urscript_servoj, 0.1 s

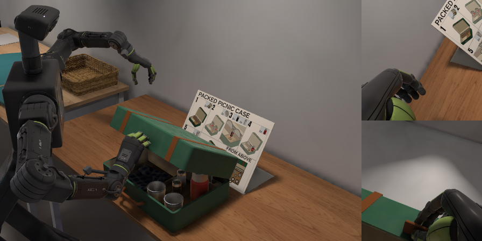R joints 2 88 -43 125 53 56 16, 364 -201 266, 55 81 -23, 22 13 97, 4, tips 16 37 125, 21 57 125, 4 56 125, -13 54 121, -27 53 109. L joints 111 77 -97 123 74 -74 48, 444 321 275, 0 1 -100, -100 -1 0, 50, tips 15 -14 124, 21 -79 125, 4 -80 125, -13 -80 121, -28 -82 109. Torso joints 434. Base. Camera 238 -1502 1021, 18 87 -46, 98 -20 1
servoj([0.0334, 1.5434, -0.7491, 2.1756, 0.9242, 0.9694, 0.2713]) # right
rq_move(244) # right
set_thumb([0.016, 0.037, 0.125]) # right
set_index([0.021, 0.057, 0.125]) # right
set_middle([0.004, 0.056, 0.125]) # right
set_ring([-0.013, 0.054, 0.121]) # right
set_little([-0.027, 0.053, 0.109]) # right
servoj([1.9345, 1.3519, -1.6908, 2.1418, 1.2845, -1.2857, 0.8403]) # left
rq_move(122) # left
set_thumb([0.015, -0.014, 0.124]) # left
set_index([0.021, -0.079, 0.125]) # left
set_middle([0.004, -0.080, 0.125]) # left
set_ring([-0.013, -0.080, 0.121]) # left
set_little([-0.028, -0.082, 0.109]) # left
set_torso([0.434])
set_base([0.000, 0.000, 0.0000])

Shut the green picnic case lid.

servoj([-0.0378, 1.4143, -0.8182, 2.0249, 0.7759, 1.1858, 0.2228]) # right
rq_move(255) # right
set_thumb([0.015, 0.049, 0.121]) # right
set_index([0.021, 0.050, 0.123]) # right
set_middle([0.004, 0.053, 0.124]) # right
set_ring([-0.012, 0.052, 0.120]) # right
servoj([1.9347, 1.3505, -1.6907, 2.1428, 1.2836, -1.2871, 0.8421]) # left
rq_move(120) # left
set_index([0.021, -0.080, 0.125]) # left
set_little([-0.027, -0.081, 0.109]) # left
set_base([0.000, 0.000, -0.0003])
